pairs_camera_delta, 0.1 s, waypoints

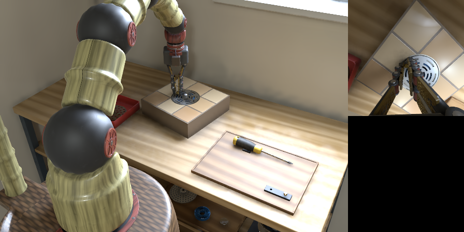R 13 -107 1473, 4 82 57, 100 -3 -3, 8. Base. Camera 849, -3 -82 -57

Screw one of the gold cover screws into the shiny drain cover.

position x=+0 y=-2 z=-1 rotation rx=-0.1 ry=-1.5 rz=-1.2 grip=+9 | base forward=+1 left=+1 turn_left=+0.0
